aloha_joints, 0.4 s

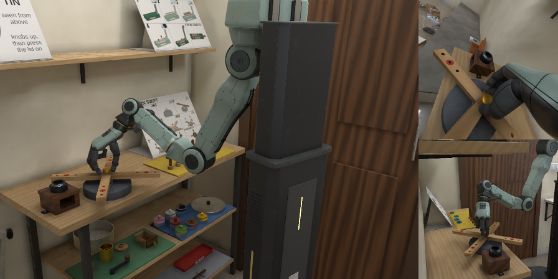R joints -21 20 101 30 -97 -46, 543 302 920, 1 0 -100, 21 98 0, 36, tips 20 28 149, 30 83 150, 8 83 150, -13 49 78. Torso joints 660. Base. Camera -822 855 1504, 75 -59 -30, -61 -79 2
[-0.373, 0.353, 1.760, 0.528, -1.692, -0.811, 0.31, 0.020, 0.028, 0.149, 0.030, 0.083, 0.150, 0.008, 0.083, 0.150, -0.013, 0.049, 0.078, 0.660, 0.000, 0.000, 0.000]

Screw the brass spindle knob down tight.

[-0.353, 0.489, 1.544, 0.678, -1.889, -1.221, 0.26, 0.019, 0.029, 0.149, 0.030, 0.078, 0.150, 0.009, 0.079, 0.150, -0.013, 0.049, 0.080, 0.660, 0.000, 0.000, 0.000]
